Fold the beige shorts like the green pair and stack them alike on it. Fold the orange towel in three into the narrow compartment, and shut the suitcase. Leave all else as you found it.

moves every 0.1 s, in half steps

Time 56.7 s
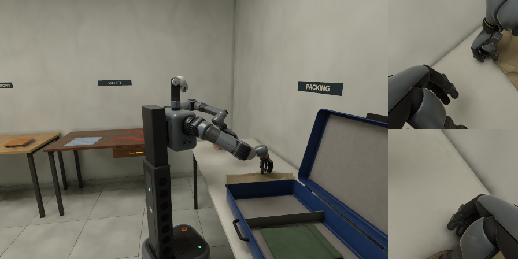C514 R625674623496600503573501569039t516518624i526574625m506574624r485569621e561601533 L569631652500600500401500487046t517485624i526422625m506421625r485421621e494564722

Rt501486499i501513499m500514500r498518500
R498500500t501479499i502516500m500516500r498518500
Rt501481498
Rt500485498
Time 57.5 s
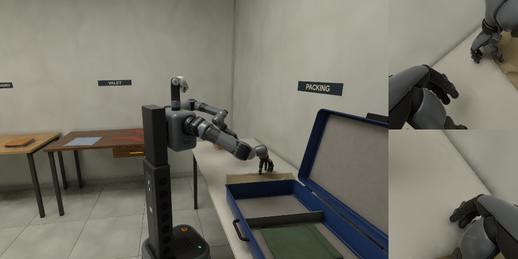C514 R625674624496600503573501569078t517497623i528592625m506592624r483592621e561601533 L569631652500600500401500487047t517485624i526421625m506421625r485421621e494564722

R497468488502504500500t500513500i499495500 L501498498500502500500t500501500i500499500m500499500r500499500
R496452483502508500500i500496500m500495500r500496500 L503498495t500503500i500497500m500497500r500497500
R492442477502510501500t500504500i500496500m500495500r500496500 L506500490500504500500t500501500i500499500m500499500r500499500
R488438470502514501500t500503500i500496500m500495500r500495500 L509500487500506500500t500504500i500496500m500496500r500496500
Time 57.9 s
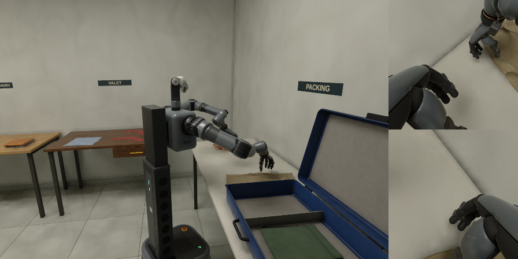C514 R624665620496600505576500565061t517509623i527587625m506586624r484587621e560596528 L570631651500600500401500488051t517487624i527419625m506419625r484419621e494564721

R486438462502516501500t500503500i500496500m500495500r500495500 L513500486500506500500t500502500i500499500m500499500r500499500
R482438455502518501500i500496500r500495500 L520498481498508500500t500505500i500496500m500496500r500496500
R478440446502520501500i500499500m500499500r500496500 L525498475498510500500t500502500i500499500m500499500r500499500
R475444440502522501500t500511499i500494499m500497499 L528498470496512499500t500505500i500496500m500496500r500496500
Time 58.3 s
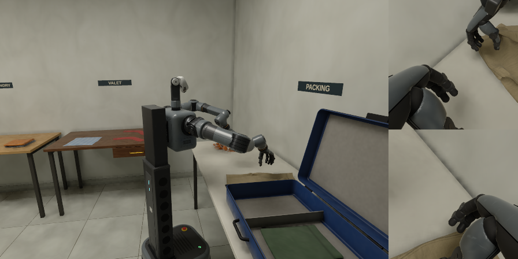C514 R620652611496600507584499554054t517512623i527583625m506581625r484582621e554584519 L574631647499600499400499495058t516491624i527416625m506416625r484416621e498565718

R472446437502524501500t499503500i500497500m500498500r500497500 L533496467494512500500t500502500i500498500m500498500r500498500
R467448436502524501500t500504500m500498500r500498500 L536496462494514500500t500504500i500495500m500495500r500495500
R466452439500524502500t500498500i500499500 L539498459494516500500t500502500i500498500m500498500r500498500
R468458446500524502500t500501500r500499500 L541498459494516500500t500504500i500496500m500496500r500496500
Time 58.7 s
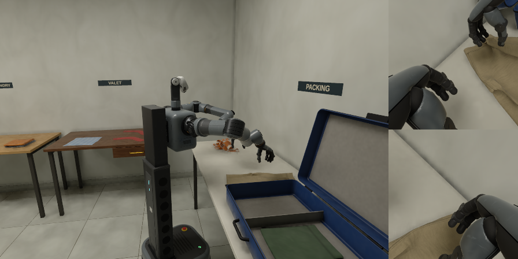C514 R613641598497600509592499538046t517517623i527579625m506579624r485579621e545561512 L581630638499600495400499505065t516494624i527412625m506412625r484412621e503568713

R468462456500522502500t500505500i500496500m500499500r500498500 L545496458493514498500
R471468466500520502500t500499500i500499500m500500501e462408522 L547496457493514498500t501505500i500496500m500496500r500496500
R475474473500520502500t500505500i500497500m500498500r500498500e465436517 L547496457494514500500t501503500
R478476479500518502500t500499500i500499500m500499500 L550498452496514499500t500504500i500497500m500496500r500496500
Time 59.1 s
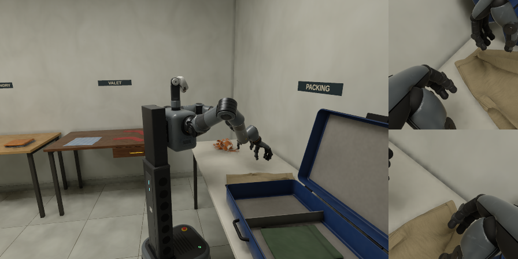C514 R607634590498599510597499523043t517518623i526577625m506579625r485577621e537540516 L591630629498600491401500516073t517498624i528409625m506408625r483408621e509572705

R479480483500516502500t500502500i500498500 L553496449496514499500
R480482487500514500500t500498500i500499500m500498500 L555496449496512499500
R481486488500514500500 L554496451496512499500
R485490491500512500500e485466520 L547496457496510499500
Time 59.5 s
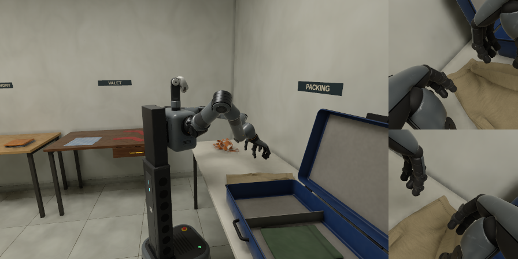C514 R602630587499599511599500512041t517518623i526575625m506576625r485577621e531533519 L602629618496599488403500526078t517501624i528407625m506406625r483406621e516576692

R490492494500508500500i500501500e489454540 L541496465498508499500
R492498500498504500500e496464534 L524498481
L509500494500502500500
hold
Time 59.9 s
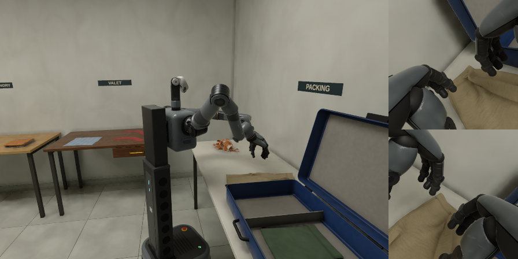C514 R601629586499599510600500508041t517518623i526576625m506576625r485577621e530526525 L608629613495599487405500530078t517501624i528407625m506406625r483406621e519577684

hold
hold
R500504500 L500504500
R500514500e498514500 L500516502e499520502
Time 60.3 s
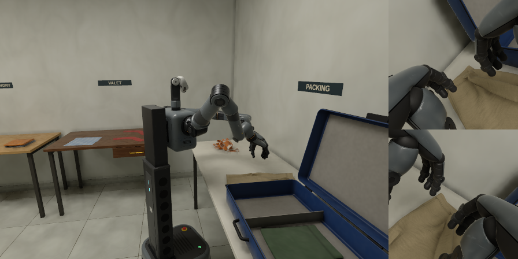C514 R601629586499599510600500508041t517518623i526576625m506576625r485577621e530526524 L608629613496599487405500530078t517501624i528407625m506406625r483406621e519578684

R500530500e497528503 L498530500e499536502
R500542500e499542502 L498542500e499544502
R500550500e505550495 L500548500e500544502
R500552500e507554494 L500552500e500546500
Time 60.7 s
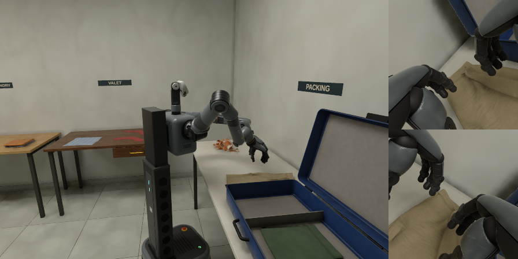C514 R601638586499599510600500508041t517518623i526576625m506576625r485577621e531535524 L607638613496599487405500530078t517501624i528407625m506406625r483406621e518586684

R500550500e505550497 L500550500e500548500
R500544500e502544500 L500544500e500544500
R500542500e500542500 L500540500e500542500
R500540500e498542500 L500540500e500542502
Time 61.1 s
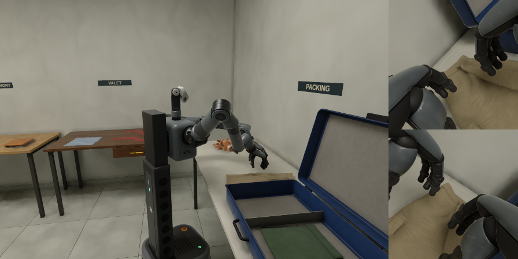C514 R601648586499599510600500508041t517518623i526576625m506576625r485577621e531545524 L607648613496599487405500530078t517501624i528407625m506406625r483406621e518596684

R500542500e500544500 L500542500e500544502
R500542500e500542500 L500542500e500542502
R500542500e500540500 L500542500e500542502
R498540500e498540500 L500540500e500542502
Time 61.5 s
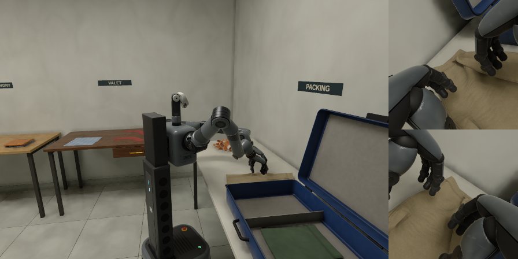C514 R601657586499599510600500508041t517518623i526576625m506576625r485577621e531554524 L608657613496599487405500530078t517501624i528407625m506406625r483406621e518605684

R498540500e498540500 L500540500e500542502
R500538500e499540502 L500540500e500540502
R500532500e493532506 L500532500e500536502
R500520500e490520509 L500520500e499528504
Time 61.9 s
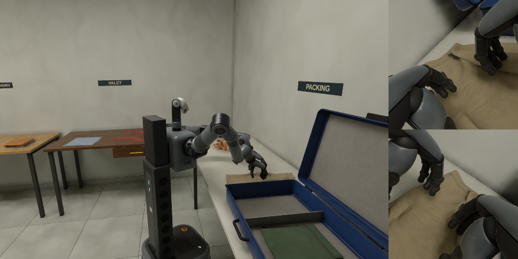C514 R601666586499599510600500508041t517518623i526576625m506576625r485577621e531563524 L608665613496599487405500530078t517501624i528407625m506406625r483406621e518614684

hold
hold
hold
hold
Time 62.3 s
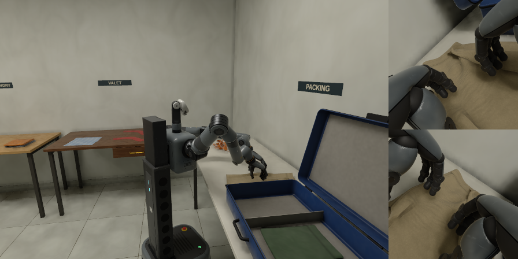C514 R601666586499599510600500508041t517518623i526576625m506576625r485577621e530563525 L607666613496599487405500530078t517501624i528407625m506406625r483406621e518615684

L500502500
R500502500 L502502500
R498506500 L509504496502498500500
R496512501502502501500 L516508492504496499500
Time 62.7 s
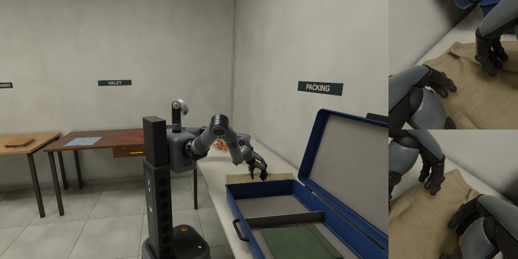C514 R601667587499599510600500508041t517518623i526576625m506576625r485577621e530564525 L608666613496599487404500529078t517501624i528407625m506406625r483406621e519615683

R494518501503504503500 L525512485506494499500
R495520503503504503500 L529512484508494500500
R497518503500504502500 L526510487508496500500
R496512501 L518508491506496499500
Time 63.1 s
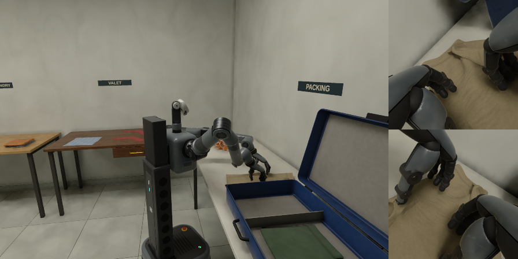C514 R600671587498599512600502505041t517518623i526576625m506576625r485577621e533567522 L614669610496600493403498526078t517501624i528407625m506406625r483406621e521615673

R498506500 L509504496
L504500499
hold
hold
hold
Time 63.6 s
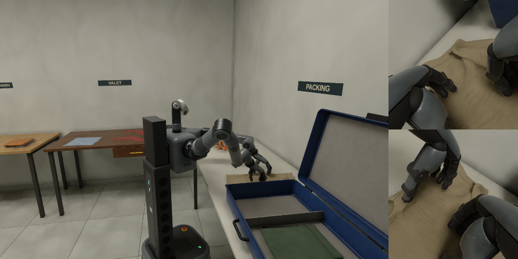C514 R600672587498599512600502505041t517518623i526576625m506576625r485577621e533568522 L615670609497600494403498525078t517501624i528407625m506406625r483406621e521615670

L498504500
L498506500
L500508500
L500508500
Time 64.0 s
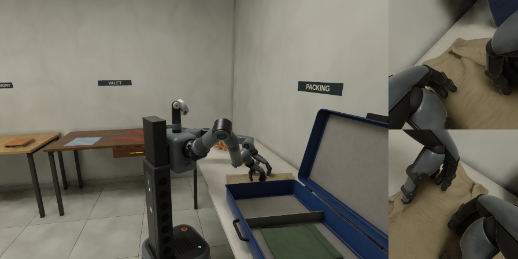C514 R600672587498599512600502505041t517518623i526576625m506576625r485577621e533568522 L615671609497600493403498525078t517501624i528407625m506406625r483406621e521615670

L500508498t500501500i500499500
L500506500t500497500i500501500m500501500r500505500
L500508500t500491501i500504500m500503500
L498508500t501486501i500507501m500504500
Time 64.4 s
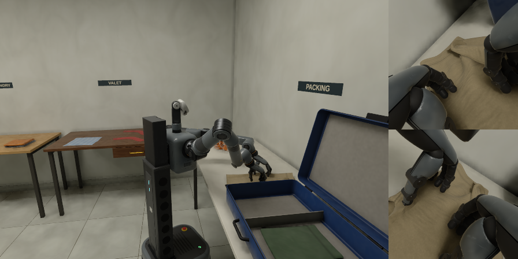C514 R600672587498599512600502505041t517518623i526576625m506576625r485577621e533568522 L615672609497600494403498525072t516496624i528409625m506407625r484410621e521616670

L498508499m500504500r500503500
L500504500t500496500i500502500r500503500
L500504500t500502499r500504500
L500504500t500504499m500501500r500504500
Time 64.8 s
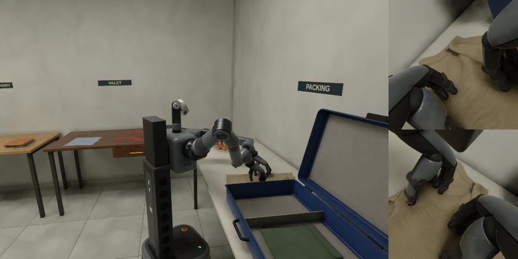C514 R600672587498599512600502505041t517518623i526576625m506576625r485577621e533568522 L615673609497600494403499525063t517490624i527412625m506410625r484413621e521617670

L500506500m500502500r500504500
L500506500r500504500
L498506500t500501500m500502500
Lt500501500
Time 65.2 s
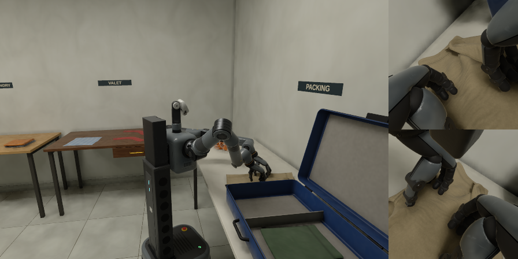C514 R600672587498599512600502505041t517518623i526576625m506576625r485577621e533568522 L615674609497600493403499525064t517493624i527412625m506411624r484416621e521617670

L498506500
Lt500502500
Li500500499
hold
L498506500
Lm500502500r500502500
hold
L498508500
R500502500
hold
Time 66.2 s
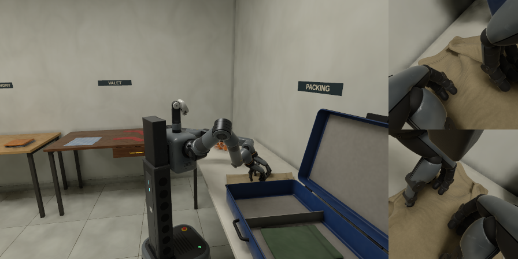C514 R599672587498599512600502505041t517518623i526576625m506576625r485577621e534568522 L615674609498600493403500525065t517494624i527413624m506412624r484418621e521617670

R500502502
R500502502
R500504500
hold
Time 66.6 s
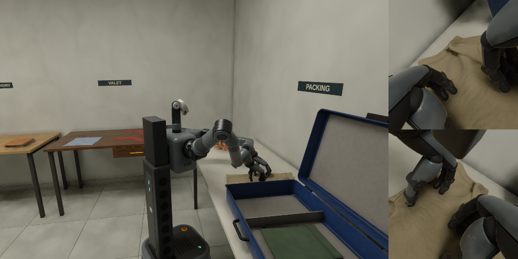C514 R599672587498599512600502505041t517518623i526576625m506576625r485577621e534569522 L615674609498600493403500525065t517494624i527413624m506412624r484418621e521617670

R500502500
R500502502
hold
R500504500
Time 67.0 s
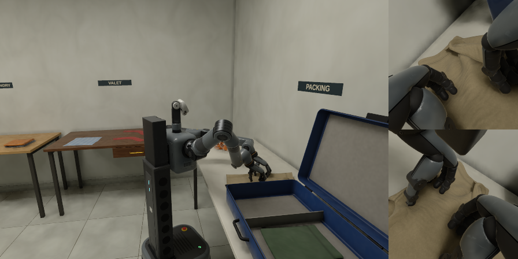C514 R599673587498599512600502505041t517518623i526576625m506576625r485577621e534569521 L615674609498600493403500525065t517494624i527413624m506412624r484418621e521617670

hold
hold
R502502501
hold
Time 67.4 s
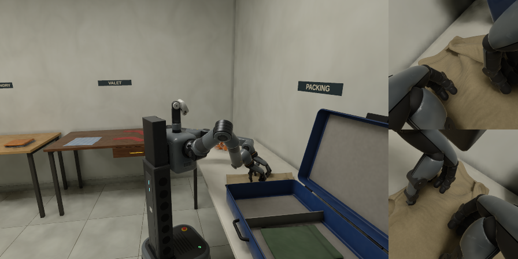C514 R599673587498599512600502505041t517518623i526576625m506576625r485577621e535570521 L615674609498600493403500525065t517494624i527413624m506412624r484418621e521617670

R500504500
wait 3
Rr500499500
hold
R501500498 L498508507r500498500
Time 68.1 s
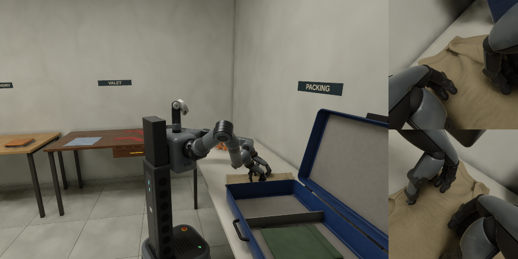C514 R599673587498599512600502505041t517518623i526576625m506576625r485576621e535570521 L615674609498600493403500525065t517494624i527413624m506412624r484418621e521617670

R501500496r500499499 L497508511m500500501r500495500
R501502496 L496508517i500499500r499494500e501494512
R501502496 L496508524e499494519
R500502494 L498510525m500501500r500496500e497498519
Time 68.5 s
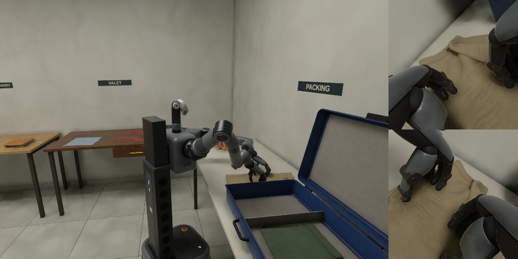C514 R599673586498599512600502505041t517518623i526576625m506576625r485575620e534570521 L615674611498600493403500525066t517494624i527412624m506410625r484413621e521616673

R500502492r500501500 L498510525t499502499
R500502494r500501501 L499510527m500502500
R500502494 L499510527r500498500
R500502494 L499510527
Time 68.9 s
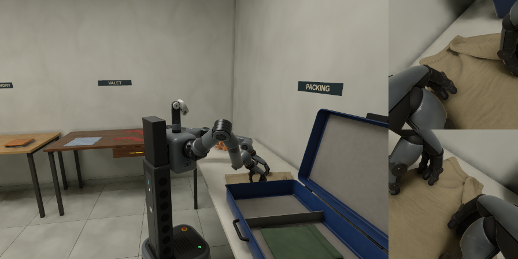C514 R599674584498599512600501505041t517518623i526576625m506576625r485576621e533569521 L614674615498600493403500525067t517495623i527412624m506410624r484411621e520616677

R500502492 L497510528m500503501
R502502491 L497512530t498500500
R502502493 L499512527
R500504494 L499512527i500500501
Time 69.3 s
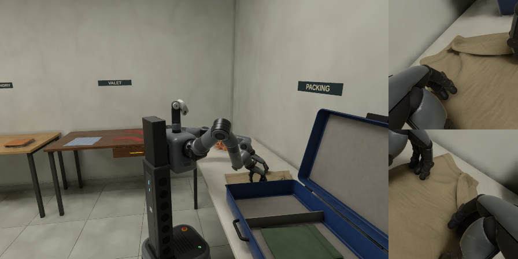C514 R599674583498599512600501505041t517518623i526576625m506576625r485576621e532568521 L614674620498600493403500525068t517495623i527412624m506411624r484411621e519616681

R501504496 L498512525t499500501m500503501
R501504496 L500512523r500499500
L501512520m500504501
Li500498499m500502500r500501500
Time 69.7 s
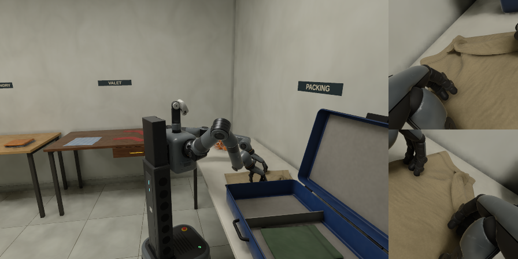C514 R599674582498599512600501505041t517518623i526576625m506576624r485576621e532568521 L614674623498600493403500525067t518495624i527412625m506411625r484411621e519616683

Rm500501500 L501514510t499494500i500501500r500504500
Rr500499500 Lt500487500i500504500m500503500
Lt500482499i499508500m500505500r500504500
Lt500486499r500503500
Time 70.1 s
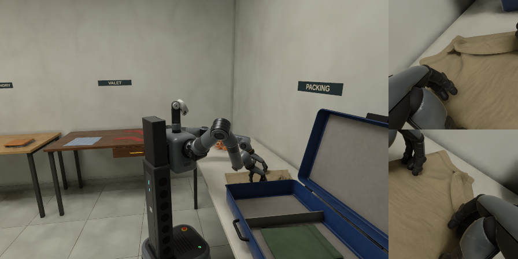C514 R599674582498599512600501505042t517518623i526576625m506576624r485576621e532568521 L614674623498600493403500525057t518487624i527415625m506412624r484414621e519616683

Li500506500m500507500r501506500
Lt499495499i500505500m500508500r501508500
R502502500r500499499 Lt499498499r501508500
Lt499500500m500506501r501507500
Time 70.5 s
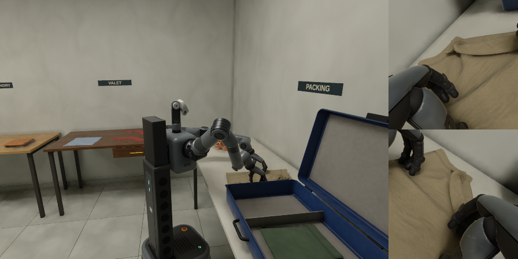C514 R599674582498599512600501505042t517518623i526576625m506576624r485576621e532568522 L614674623498600493403500525044t518480623i526421625m506418624r485421621e519616683

Rm500500501 Lm500505500
Lt499501500r500504500
Lm500504500
Rr500500501 Lr500502500
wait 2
Lt499501501
Rm500501500 Li500499500
Lr500501500
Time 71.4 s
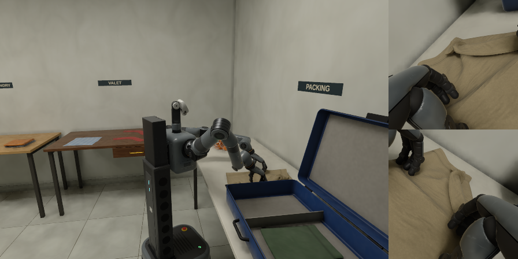C514 R599674582498599512600501505042t517518623i526576625m506576625r485576621e532568522 L614674623498600493403500525043t518481624i526422625m506421624r485427621e519616683

Rr500501500 Lt499501500
Li500501500
Lr500501500
R501504498m500500499 L498512507t499502500i500499500r500499500
R500504494 L497512511t499507500i500495500m500497501r499493500
R501502489 L496514516t499513500i501490500m500491501r499486500
R500502485 L495514520t499514500i501489500m500489500r499485500
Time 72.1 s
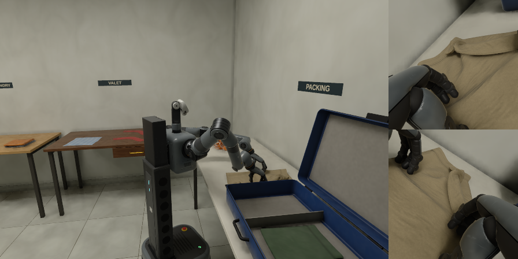C514 R599674581498599512600501505041t517518623i526576625m506576624r485576621e531567522 L613674624498600493403500525051t518486624i527418625m506418624r485422621e518616684

R502502485 L496512526t498513500i501490500m500490501r499486500
R502504485m500500501 L497512528t498510499i501492499m500493500r499489499
R502504483 L497512528t497508499m500496500r499492499
R499502482r500499500 L497512528t497507499
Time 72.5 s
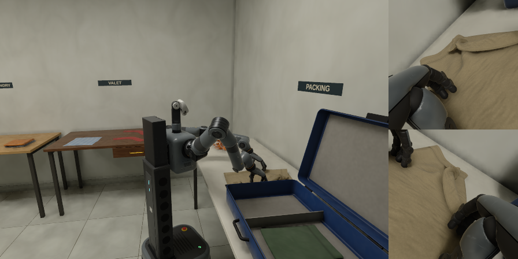C514 R599674577498599512600501505041t517518623i526576625m506576624r485577621e529566521 L612674628498600493403500525072t519496624i528408624m506408624r483407621e517616688

R499502482 L495512528i500499500m500499501
R499504482 L495512530t496506499i500502500r500499500
R500502484 L495512528m500500501
R502502483 L496512526i500503500m500501501r500501501
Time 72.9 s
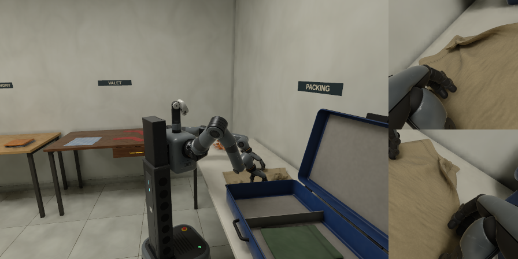C514 R598674573498599512600501505041t517518623i526576625m506576625r485576621e527565521 L612674632498600493403500525074t517498623i528408624m506407624r483406620e516616692

R503502487 L496512524t498504500i500502501r500502501
R501500489 L495512520t498503500m500501502
R500500494 L496512516t498502500m500502502r500502500
Lt500498500i500503500m500501501r500504500
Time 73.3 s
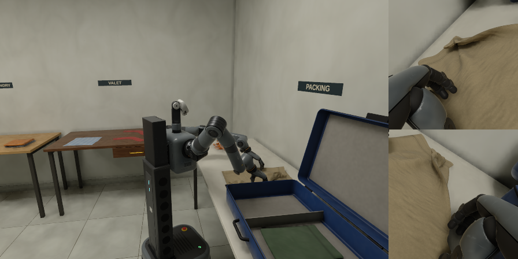C514 R598674570498599512600501505042t517518623i526576625m506576625r485576621e525565521 L611674635499600493403500525074t516499624i528410625m506408625r483407621e515616694

R502502500 Lt501491501i500506500m500503500r501508500
Lt501484500i499509500m500504499
Lt501484500i499508500m500505500
Lt500490500m500505500r500504500
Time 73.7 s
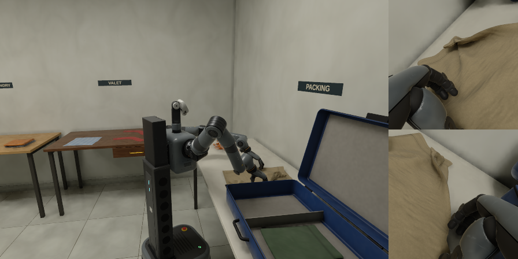C514 R598674570498599512600501505042t517518623i526576625m506576625r485576621e525565521 L611674636498600493403500525059t517489624i527417625m506410624r484415621e515616694

Li500504499m500506500r501506500
R502502501 Lm500506500r501507500
Lt500499500i500502500
Lr500504500
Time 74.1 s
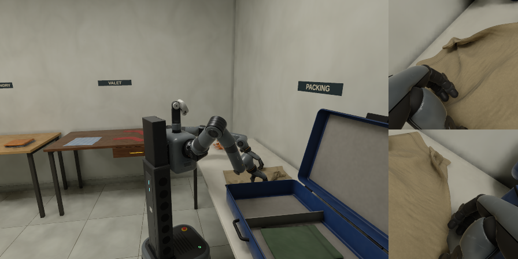C514 R599674570498599512600502505042t517518623i526576625m506576625r485576621e525565521 L611674636498600493403500525053t517487624i527420624m506415624r485421621e515616694

Lm500503501r500503500
Lt499500499
Lr500502500
R504498501t500498500i500502500m500502500r500502500 Lm500503500
R507486504500498502500 Lr500502500
R512472507
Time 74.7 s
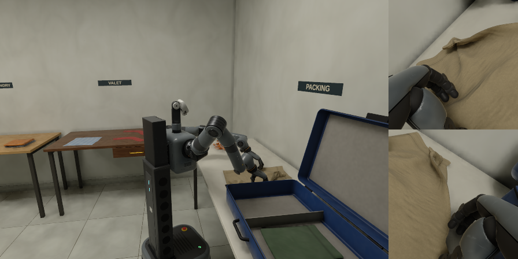C514 R599673571497599512600502505044t517517623i526577625m506577625r485577621e525564522 L611674636498600493403500525053t517488623i526421625m506416624r485424621e515616694

R518458508500496500500
R521454509500494500500 Lm500503501
R519460510500494500500e486474524
R512472507e489490505
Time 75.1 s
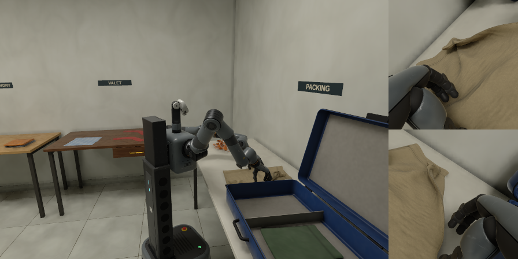C514 R603664572497599512600502509045t517516623i526578625m506578625r485578621e522557528 L611674636498600493403500525053t517488623i526421625m506416624r485425621e515616694

R507484504502498500500
hold
R502502500500500500500
hold
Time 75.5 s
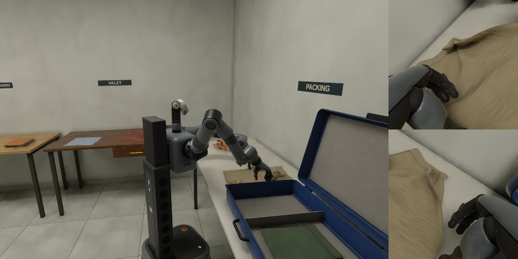C514 R603662573497599513600502510045t517516623i526578625m506578625r485578621e521557528 L611674636498600493403500525053t517488623i526421625m506416624r485425621e515616694

hold
Re497510486
Re495522470
Re495528462
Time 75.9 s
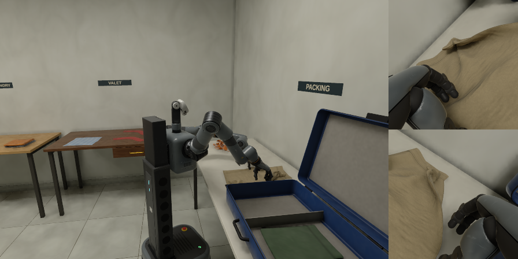C514 R603662573497599513600502510045t517516623i526578625m506578625r485578621e521559525 L611674636498600493403500525053t517488623i526421625m506416624r485425621e515616694

Re496532462
Re496536462
R500500502e495538462
Re495538466
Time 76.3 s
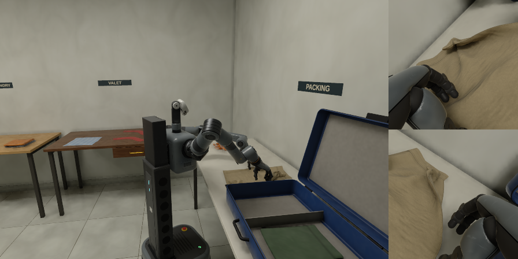C514 R603662573497599513600502510045t517516623i526578625m506578625r485578621e520567517 L611674636498600493403500525053t517488623i526421625m506416624r485425621e515616694

Re497534472
R502502501
hold
hold
hold
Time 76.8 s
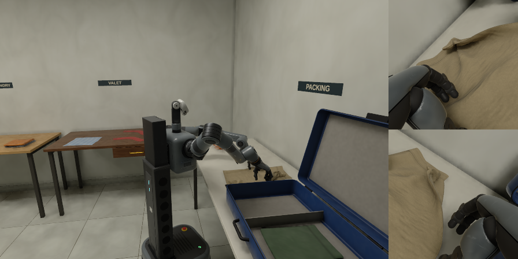C514 R603662573497599513600502510045t517516623i526578625m506578625r485578621e519571513 L611674636498600493403500525053t517488623i526421625m506416624r485425621e515616694

R514492515500496500500
R530486529500494500500
R544484542500492500500
R550482549500490500500
